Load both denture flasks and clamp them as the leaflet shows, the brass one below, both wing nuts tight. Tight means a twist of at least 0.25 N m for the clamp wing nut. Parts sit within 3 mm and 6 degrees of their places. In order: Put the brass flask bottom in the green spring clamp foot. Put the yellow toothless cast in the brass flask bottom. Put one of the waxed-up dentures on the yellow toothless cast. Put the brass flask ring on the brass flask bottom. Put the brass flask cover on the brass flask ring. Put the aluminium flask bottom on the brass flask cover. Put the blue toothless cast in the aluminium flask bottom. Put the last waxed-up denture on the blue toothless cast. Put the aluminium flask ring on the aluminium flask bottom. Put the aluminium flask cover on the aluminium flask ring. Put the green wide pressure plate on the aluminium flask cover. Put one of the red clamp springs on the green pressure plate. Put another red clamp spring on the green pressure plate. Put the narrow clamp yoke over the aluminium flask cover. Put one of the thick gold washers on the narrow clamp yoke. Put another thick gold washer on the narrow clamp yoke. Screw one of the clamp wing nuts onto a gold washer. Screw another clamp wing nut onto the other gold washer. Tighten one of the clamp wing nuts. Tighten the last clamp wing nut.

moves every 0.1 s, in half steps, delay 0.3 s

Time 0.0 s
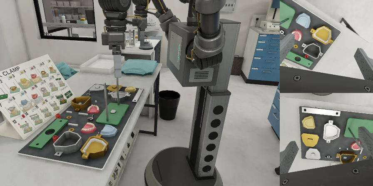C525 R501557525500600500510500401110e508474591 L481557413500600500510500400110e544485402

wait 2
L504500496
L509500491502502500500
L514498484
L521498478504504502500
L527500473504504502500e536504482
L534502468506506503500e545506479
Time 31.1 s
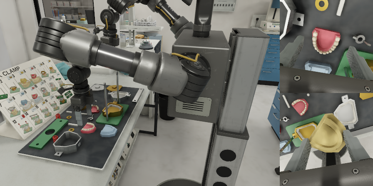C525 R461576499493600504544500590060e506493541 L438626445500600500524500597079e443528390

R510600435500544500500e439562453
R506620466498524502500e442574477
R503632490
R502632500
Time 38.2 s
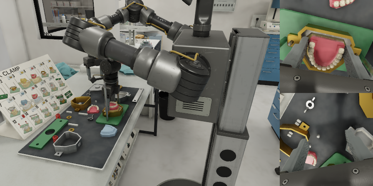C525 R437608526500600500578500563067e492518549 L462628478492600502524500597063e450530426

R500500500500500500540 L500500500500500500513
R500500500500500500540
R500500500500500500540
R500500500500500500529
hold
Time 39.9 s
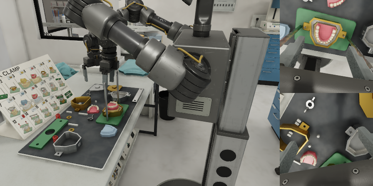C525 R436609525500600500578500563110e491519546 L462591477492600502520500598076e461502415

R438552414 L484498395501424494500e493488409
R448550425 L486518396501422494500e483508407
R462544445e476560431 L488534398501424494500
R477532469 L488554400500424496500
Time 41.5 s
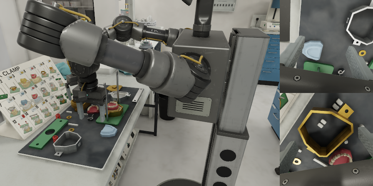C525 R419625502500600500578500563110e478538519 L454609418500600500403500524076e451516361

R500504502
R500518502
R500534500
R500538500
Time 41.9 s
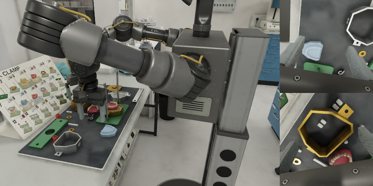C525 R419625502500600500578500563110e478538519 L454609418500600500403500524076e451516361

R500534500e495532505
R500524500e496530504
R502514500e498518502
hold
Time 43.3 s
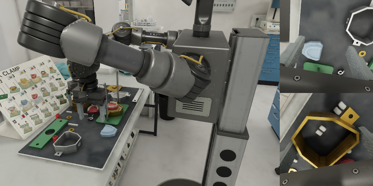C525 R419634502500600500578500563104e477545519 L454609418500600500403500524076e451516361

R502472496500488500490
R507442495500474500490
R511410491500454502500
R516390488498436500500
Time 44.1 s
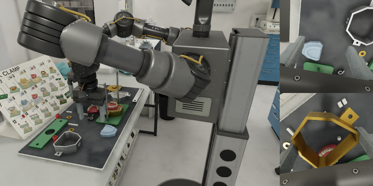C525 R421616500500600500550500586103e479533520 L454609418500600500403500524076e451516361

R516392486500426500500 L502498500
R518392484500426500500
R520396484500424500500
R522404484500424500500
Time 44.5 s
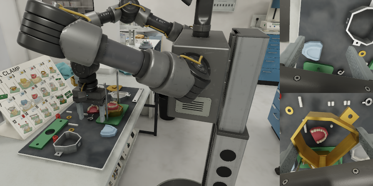C525 R425593497500600500493500600103e487511516 L454609418500600500403500524076e451516361

R528420481500424500500
R537438478500426500500e537450492
R545458477500426500500e533460508
R551472476500426500500
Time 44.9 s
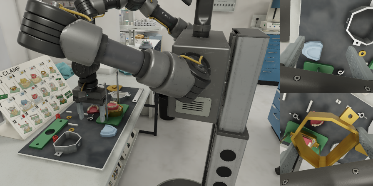C525 R429574493500600500443500582103e496498510 L454609418500600500403500524076e451516361

R557486475500424498500
R560492473500424500500
R562496471498424500500
R562496471498424500500
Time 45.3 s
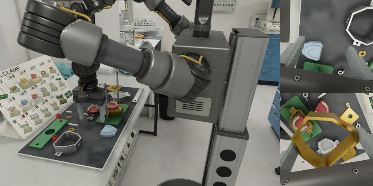C525 R439568488500600501410499543103e503490512 L454609418500600500403500524076e451516361

R564496471500424498500
R562498471500424498500
R562508471500426498500
R560526473500428500500e511492511
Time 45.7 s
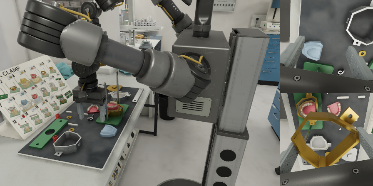C525 R451568483499600500400499490103e511483514 L454609418500600500403500524076e451516361

R549564478500442500500
R534600486500458500500
R517624494500478498500
R506628497
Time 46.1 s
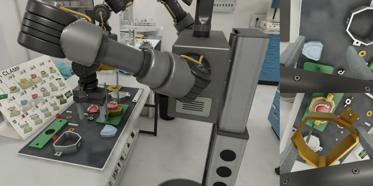C525 R463575477499600500417499445103e513481516 L454608418500600500403500524076e451516361

R502630498e423580503
R502624500e424588509
R502602502e436586515
R502576502e452570512
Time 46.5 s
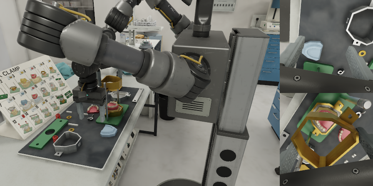C525 R465601476500600500423500437103e500493516 L454609418500600500403500524076e451516361

R500542500e475540505
R502516498
R502502498
hold
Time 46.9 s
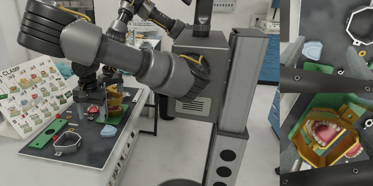C525 R465617476500600500423500437103e491505518 L454609418500600500403500524076e451516361

hold
hold
hold
R500500500
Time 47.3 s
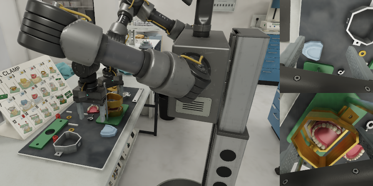C525 R465618476500600500422500437103e490508518 L454609418500600500403500524076e451516361

R502506500
R502512500
R500516500
R500516500
R502516500e489520507
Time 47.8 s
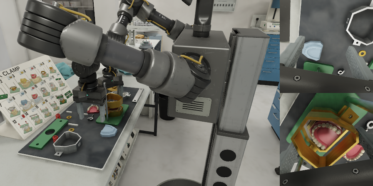C525 R465619476500600500422500437103e489509518 L454609418500600500403500524076e451516361

R502514500e486526513
R500510500e488524513
Re495512505
R500498500
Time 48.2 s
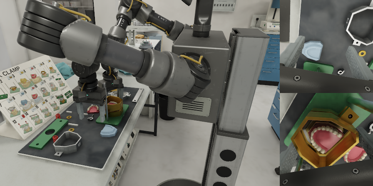C525 R465623476500600500422500437103e487511518 L454609418500600500403500524076e451516361

hold
hold
hold
R502500500500502500510
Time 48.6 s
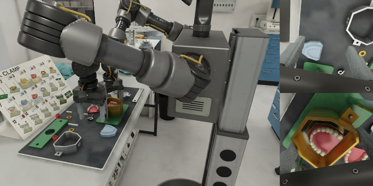C525 R465624476500600500422500437103e486514520 L454609418500600500403500524076e451516361

hold
hold
R500500500
R500486500
R500460500
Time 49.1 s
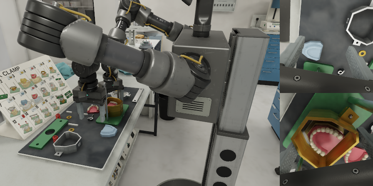C525 R465624476500600500422500438110e486514520 L454609418500600500403500524076e451516361

R502426502
R502396504
R507388523498508500500
R514402554498520498500
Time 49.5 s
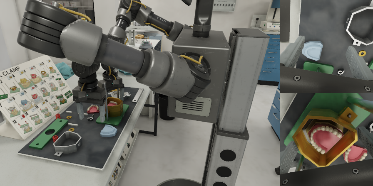C525 R465619476500600500422500438110e489509521 L454609418500600500403500524076e451516361

R520440587496532496500e550458586
R521484609495538495500
R522516619495542495500
R518530623494544497500
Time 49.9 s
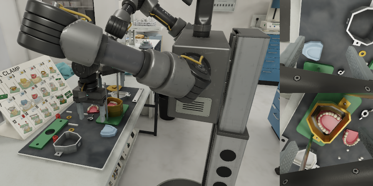C525 R466599483500600499417500445110e499497532 L454609418500600500403500524076e451516361

R510532622494544497500
R498530621494542497500e536546609
R486530621494540499500e534558603
R476530620496538500500e531568594
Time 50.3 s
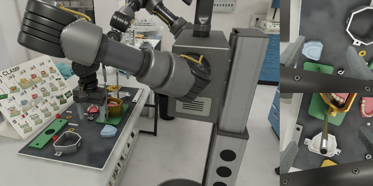C525 R470602506501600494404500471110e506502555 L454609418500600500403500524076e451516361

R468530619496538500500e531566580
R464530619496536500500e528566570
R463538612496534502500
R466552605496532502500e515562544
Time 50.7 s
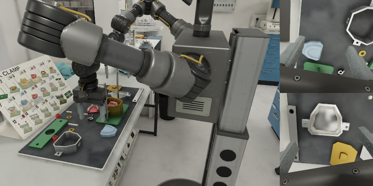C525 R467608530500599490400500499110e513514574 L454609418500600500403500524076e451516361

R472564581498526502500e504568533
R482566546500516502500e495564522
R492550515e493540509
R498528502
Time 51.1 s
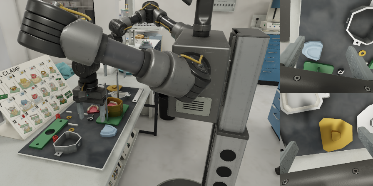C525 R460617552498599486402501522110e516527584 L454609418500600500403500524076e451516361

R498510498
hold
R500500500
hold
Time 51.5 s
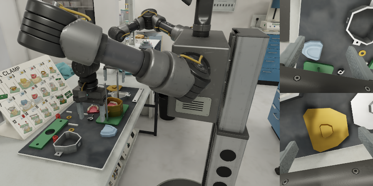C525 R459625556496599487404500526110e515533586 L454609418500600500403500524076e451516361

hold
R500502500500500500460
R500508500500500500460
R500518500500500500460
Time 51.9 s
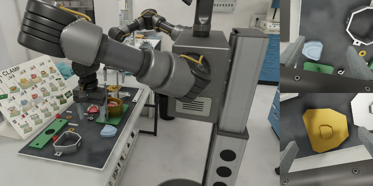C525 R459626556496599487404500526110e515533585 L454609418500600500403500524076e451516361

R500524498500500500460
R500528496500500500460
R498526496500500500473
R498524496
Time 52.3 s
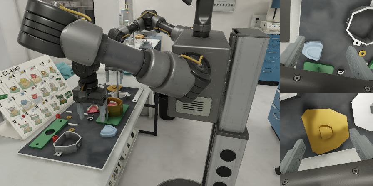C525 R459629556496599487404500526067e514534586 L454609418500600500403500524076e451516361

R498520498
R500514498
R500510498
R500506498
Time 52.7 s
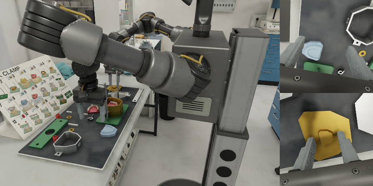C525 R458633556496599487404500526040e513537585 L454609418500600500403500524076e451516361

hold
hold
hold
R500498500500500500460
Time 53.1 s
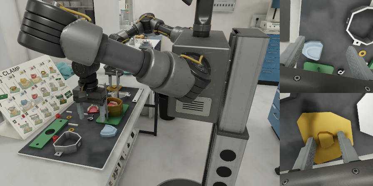C525 R458635555496599487404500526040e513539585 L454609418500600500403500524076e451516361

hold
hold
R500500500
hold
hold
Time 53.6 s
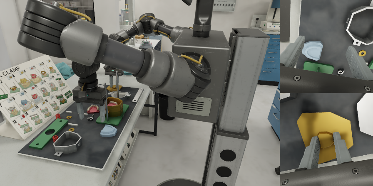C525 R458635555496599487404500526026e513538585 L454609418500600500403500524076e451516361

R501486494500506500500
R502462486500518500500
R502430468500536500500
R504404448500556500500
R504394434500570500500
R504396432500576500500e499442478
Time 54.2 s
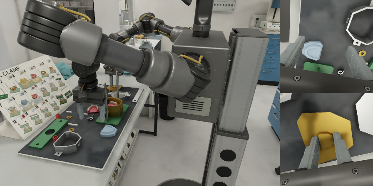C525 R458631554495599487406500534026e514535585 L454609419500600500403500524076e451516361

R504400432500576500500e494440469
R504400432500576500500e490438463
R506400432500576500500e490426450
R506400432500578500500e493414441
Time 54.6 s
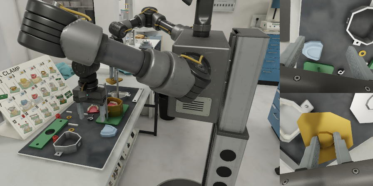C525 R459612542490599491432500574026e514525581 L454609418500600500403500524076e451516361

R506404432500578500500e498406431
R506410432500576500500e501412426
R508420432500576500500e501416420
R508436434500576500500e499430419
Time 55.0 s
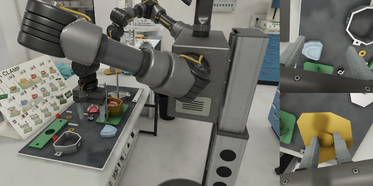C525 R460593528487599497479500598026e512509570 L454609418500600500403500524076e451516361

R508452434500576502500e489450424
R508470432500576500500e487462424
R508484432500576500500e485468422
R508492434500578500500e481480423
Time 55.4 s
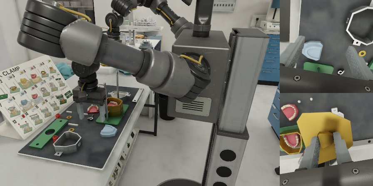C525 R461579515487599505531500595026e511495555 L454609418500600500403500524076e451516361

R508494432500576502500e483484425
R508496432500576502500e485486424
R510496433500576500500e482492427
R510496433500576500500e484494430
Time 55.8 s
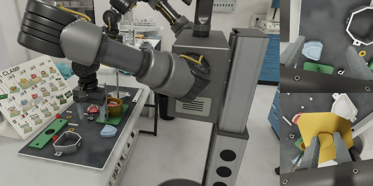C525 R463576502491599511575500566026e507491539 L454609418500600500403500524076e451516361

R510506433500576500500e484500432
R510522435500576500500e475516441
R509552443500566500500e459540457
R507590459500546500500e446562476
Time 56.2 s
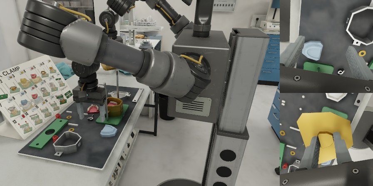C525 R464576488497599514598500519026e504490524 L454609418500600500403500524076e451516361

R505618478500526500500e441576489
R503628492e442582497
R500614498e452574498
R502590500e462568502
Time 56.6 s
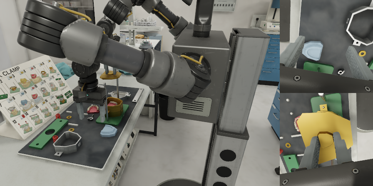C525 R466590478503599514598500479026e494501518 L454609418500600500403500524076e451516361

R502558500e475548503
R502528500e488526503
R502506500e498506502
R502498500
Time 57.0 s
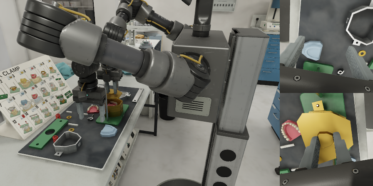C525 R466610477504599514597500477026e487512518 L454609418500600500403500524076e451516361

R502496500
hold
hold
hold
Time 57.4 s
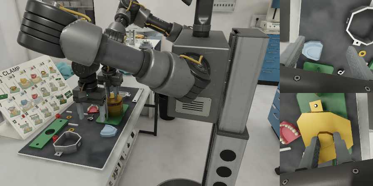C525 R466614477503599514597500477026e485516518 L454609418500600500403500524076e451516361

hold
hold
R502494500
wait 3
R502502500
R502508500
R502514498
R500514498
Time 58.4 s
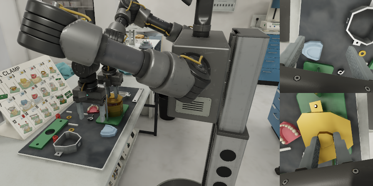C525 R466614478503599514597500477026e485516518 L454609418500600500403500524076e451516361

R500512500
R500508500
hold
R502498500
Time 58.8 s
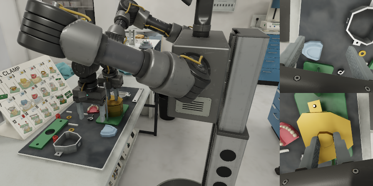C525 R466618477503599514597500477026e484519518 L454609418500600500403500524076e451516361

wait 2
R502502500500502500540
R502502500500502500540
R502502500500500500540
R500500500500500500540
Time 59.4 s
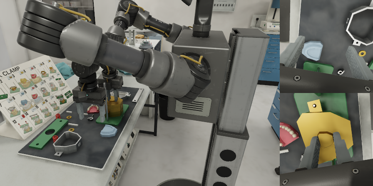C525 R466618477503599514597500477026e484519518 L454609418500600500403500524076e451516361

R500500500500500500540
R500500500500500500540
R500500500500500500535
hold
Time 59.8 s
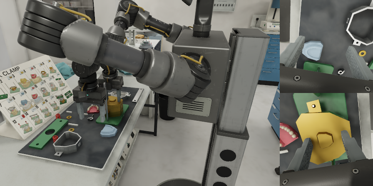C525 R466618477503599514597500477068e484519518 L454609418500600500403500524076e451516361

hold
hold
R502484502
R504458504498502500500e517464510
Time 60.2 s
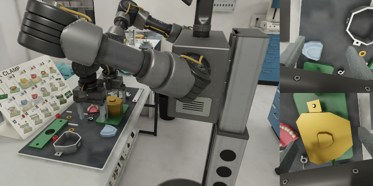C525 R466618477503599514597500477110e484519518 L454609418500600500403500524076e451516361

R515436524498512502500
R534428556494526503500
R546436590492540503500
R541454612490548503500
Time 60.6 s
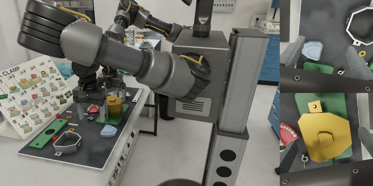C525 R466613478504599513597500475110e487514521 L454609418500600500403500524076e451516361

R524468624492550503500
R497474627491550505500e565494629
R476494620493546505500
R467524611493540505500
